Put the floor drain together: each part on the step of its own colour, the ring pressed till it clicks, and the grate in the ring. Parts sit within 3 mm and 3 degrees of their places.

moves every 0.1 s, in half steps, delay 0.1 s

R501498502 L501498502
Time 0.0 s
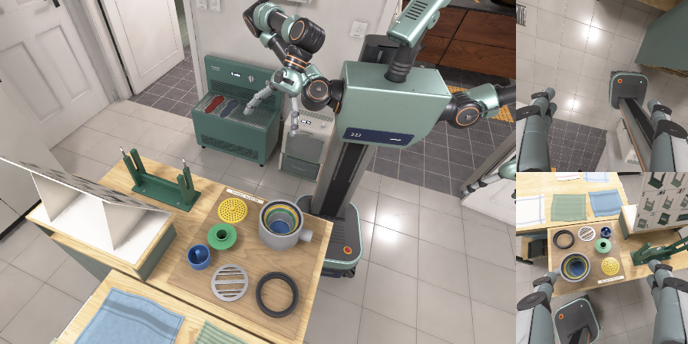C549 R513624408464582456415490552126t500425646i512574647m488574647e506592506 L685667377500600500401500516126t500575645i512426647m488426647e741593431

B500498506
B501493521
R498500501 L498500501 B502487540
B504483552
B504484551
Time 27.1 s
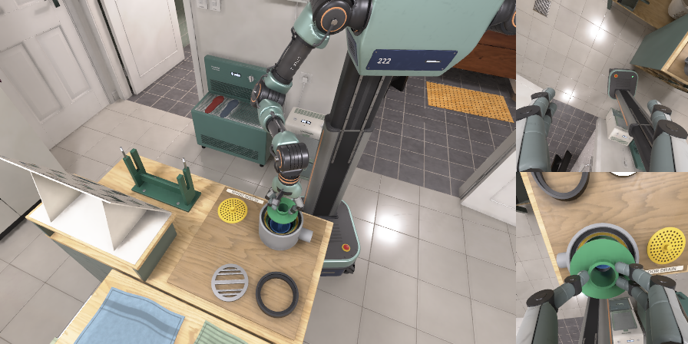C549 R526687376500600500411500546035t500474645i512526646m488526646e513635454 L691595389500600500400500498126t500575645i512426647m488426647e737522453

R499558503
R499550503
R499536503
R498528501
R499526503
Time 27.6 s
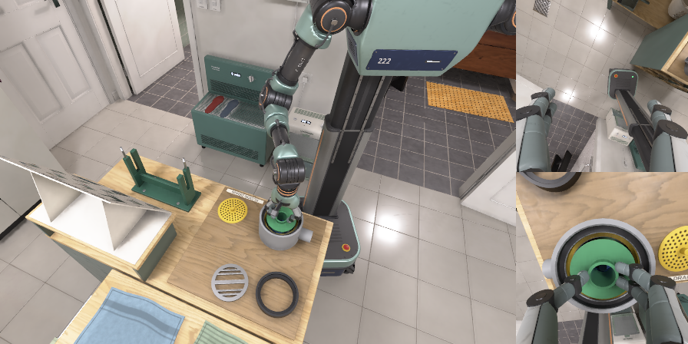C549 R526700376500600501411500546035t500474645i512526646m488526646e520638455 L691595389500600500400500498126t500575645i512426647m488426647e737522453

R500522500
R498516501
R498508501
R499502503
hold
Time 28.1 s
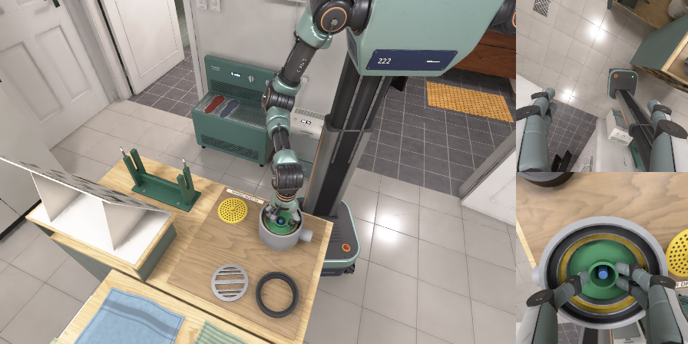C549 R526706376500600500411500546035t500474645i512526646m488526646e522639454 L691595389500600500400500498126t500575645i512426647m488426647e737522453

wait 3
R499500503
hold
hold
Rt500506499i500496499m500495499
R498502501t500500499i500499500m500499500
Rt500498500i500502500m500502500
Rt500497500i500503500m500503500
Rt500497500i500504500m500505500
Ri500504500
Rt500497500
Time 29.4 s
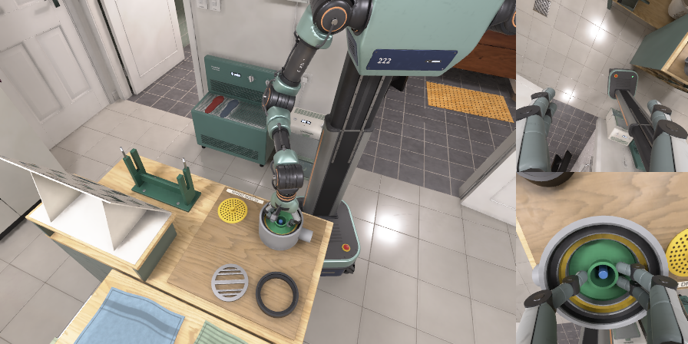C549 R526706376500600500411500546040t500471645i512528646m488528646e522639454 L691595389500600500400500498126t500575645i512426647m488426647e737522453

Ri500503500m500503500
R499488503
R499468503i500502501m500502501
R482450510495500506500t500507501i500493501m500493501
R452444526487498516500t500511501i500489501m500489501
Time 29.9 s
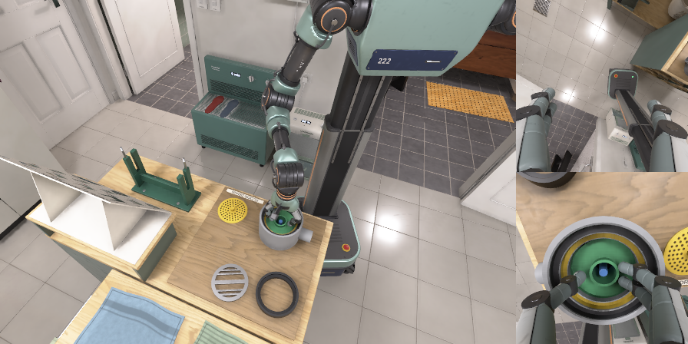C549 R526703376500600500411500546046t500468645i512531646m488532646e521639455 L691595389500600500400500498126t500575645i512426647m488426647e736522453

R430454539482496523500t500511500i500488500m500488500
R421470545478496525500t500503499i500497499m500497499
R417484545478496528500t500508497i500494498m500493498
R420494543478496528500t500501500i500499500m500499500
R424504541477494530500t500505499i500495499m500495499
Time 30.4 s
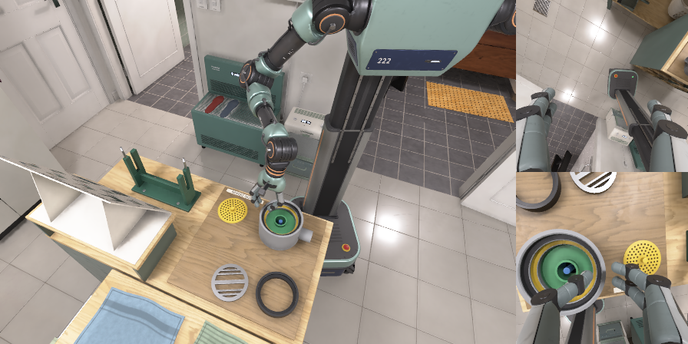C549 R509693384481597484411490545025t500479645i512521646m488521646e501624469 L691595389500600500400500498126t500575645i512426647m488426647e737522453

R425514540477494530500t500507499i500494499m500494499
R429528537476496529500t500499501i500499501m500499501
R431542538476496529500t500501500i500499500m500499500
R443556534479496526500t500496502i500502501m500502501
R459566526481496525500
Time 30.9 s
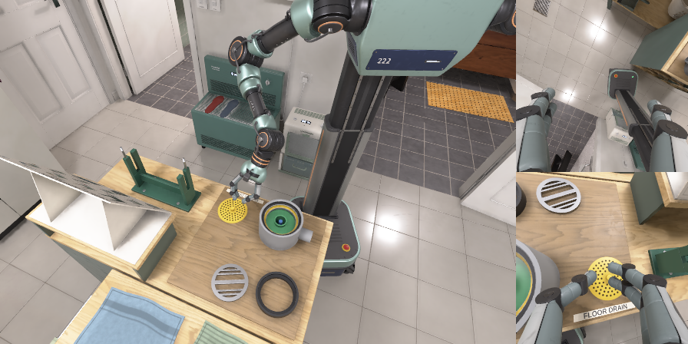C549 R489699394458583464414476545016t500483644i512516646m488517646e495612482 L691595389500600500400500498126t500575645i512426647m488426647e737522453

R475566517485496520500i500502501
R491554508489498515500
R497534502t500499500
R500516500498500504500
hold
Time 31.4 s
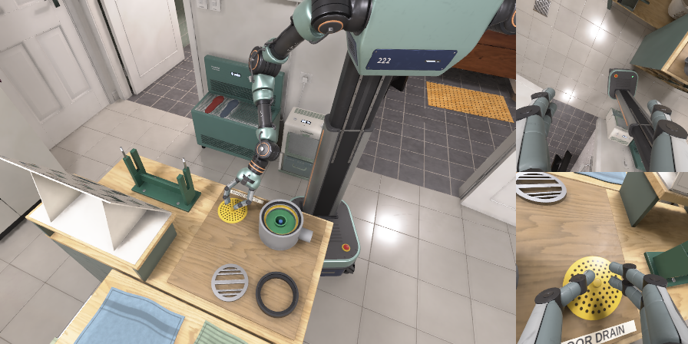C549 R483713397447571454417468546019t500481646i512518647m488517646e511622487 L691595389500600500400500498126t500575645i512426647m488426647e736522453

hold
hold
R499516503
R499532503
R501534504
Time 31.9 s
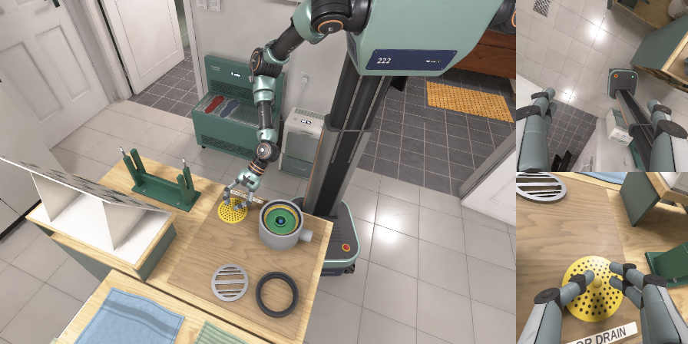C549 R483714397447571454417467546020t500481646i512518647m488517646e512623486 L691595389500600500400500498126t500575645i512426647m488426647e736522453

R501526502
R501516502
hold
hold
Rt500503501i500495500m500496500
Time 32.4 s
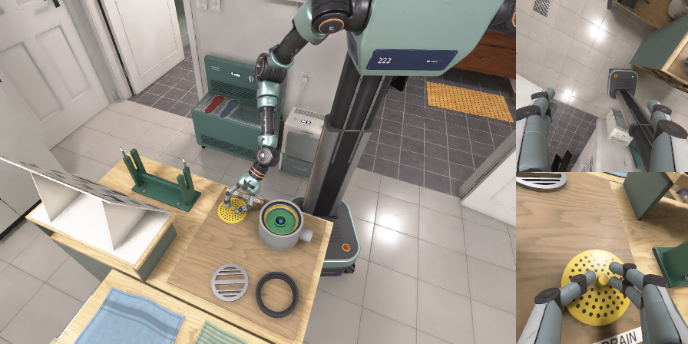C549 R483720397447570453417467546018t500482645i512518647m488517646e516627484 L691595389500600500400500498126t500575645i512426647m488426647e737522453

Rt500504501
R497502502500500500500i500494499m500495500
Rt500505500i500494500m500501500
Rt500505500i500495500m500501500
Rt500500499i500495500
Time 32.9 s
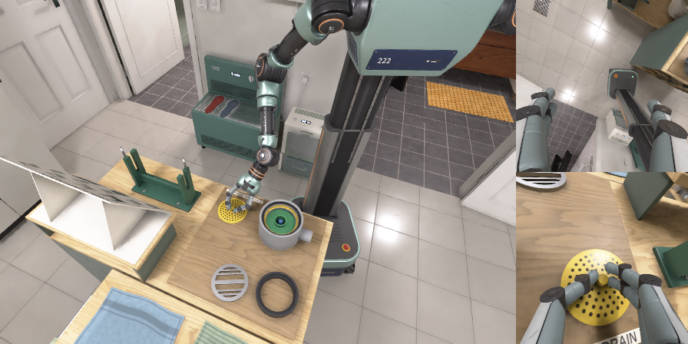C549 R483720397447570453417468546009t500487646i512511647m488515647e516627485 L691595389500600500400500498126t500575645i512426647m488426647e737522453

Rt500499500i500495500
Rt500501500i500499500
Rt500505499i500498499m500496499
Rt500506498
hold
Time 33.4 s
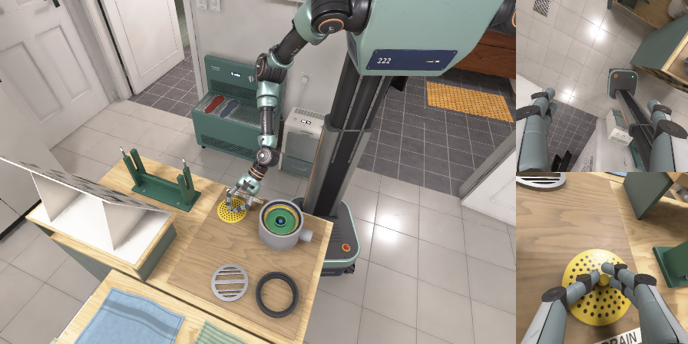C549 R483720398447571453417468546005t500489645i512507646m488516647e516627484 L691595389500600500400500498126t500575645i512426647m488426647e736522453

Rt500503499
hold
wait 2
R501480502
R499458503
R497436502
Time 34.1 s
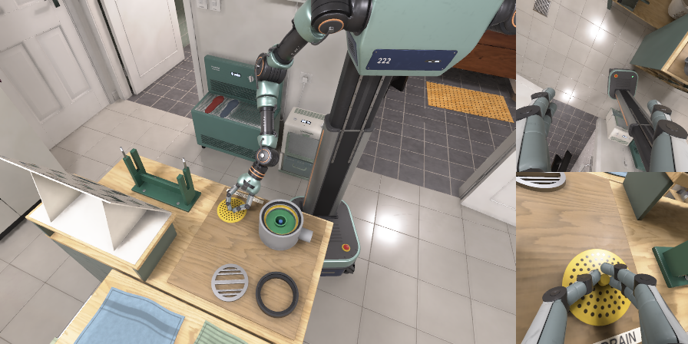C549 R483719397447571453417468546004t500490645i512506646m488517647e515626485 L691595389500600500400500498126t500575645i512426647m488426647e736522453

R500420500
R517408493500496500500
R537410484500492500500
R560428471500486500500
R577448464500482500500t500503499m500495499
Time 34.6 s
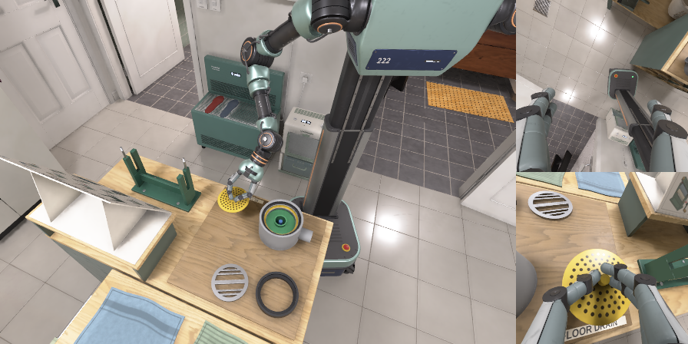C549 R486699396448571452416468543004t500490645i512506646m488517647e503614489 L691595389500600500400500498126t500575645i512426647m488426647e736522453

R590464457498478501500t500504498m500494498
R591478456498476501500
R593488455500476500500t500503499m500495498
R591496456500476500500
R582502460500478500500
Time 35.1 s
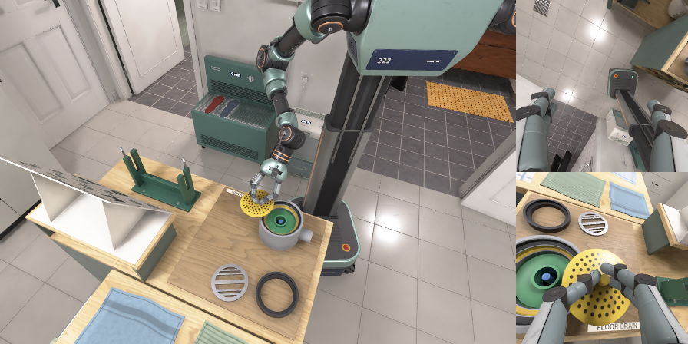C549 R509690385458571443409467527004t500490645i512506646m488516647e520624492 L691595389500600500400500498126t500575645i512426647m488426647e736521453

R573508464500482500500
R552514474499488498500m500496499
R533518484499492498500
R515512494
hold
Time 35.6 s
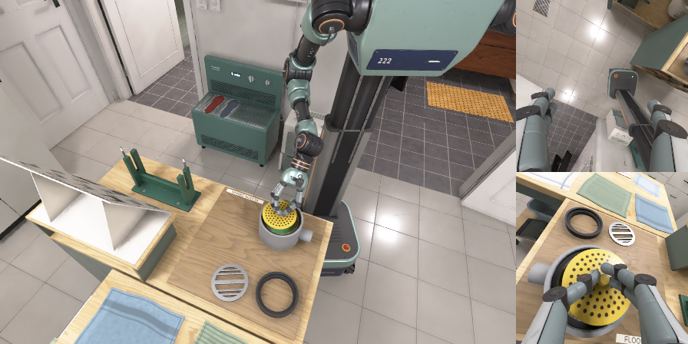C549 R526693376466570438407467514004t500490645i512506646m488516647e541632489 L692595389500600500400500498126t500575645i512426647m488426647e736522453

R497500502500498500500
R497498502
hold
hold
hold
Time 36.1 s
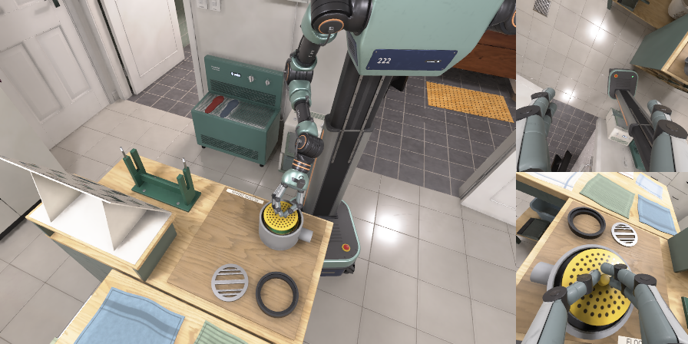C549 R527693376467570437406467513004t500490645i512506646m488516647e542632489 L691595389500600500400500498126t500575645i512426647m488426647e736522453

R501510502
R503520501501500502500
R503522501
R503518501501500502500
R501516502
R500516500
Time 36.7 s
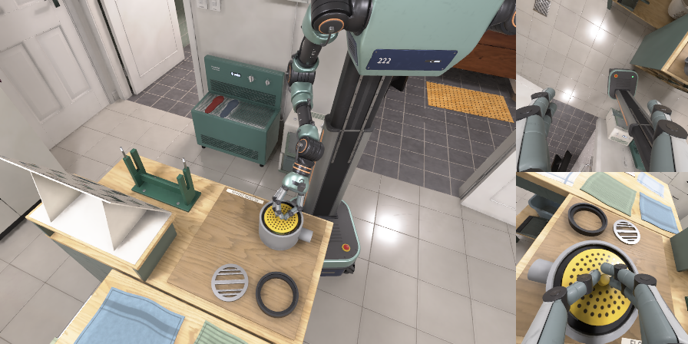C549 R527698376466570438407466513004t500490645i512506646m488516647e544633488 L691595389500600500400500498126t500575645i512426647m488426647e736522453

R498514501
R498512501
R498506501
hold
hold
